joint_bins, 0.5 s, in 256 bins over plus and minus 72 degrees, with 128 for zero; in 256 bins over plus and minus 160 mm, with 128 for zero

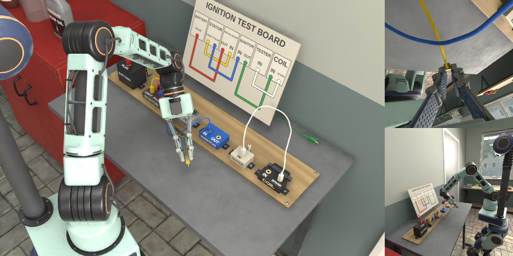R joints -57 38 -28 105 -11 73 -23, 373 101 94, -20 -64 -74, 87 -46 17, 12. Torso joints 342. Base. Camera -77 -603 1123, 38 56 -74, 83 -55 0

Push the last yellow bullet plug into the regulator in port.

126 114 127 130 139 115 143 0 128 128 128 128
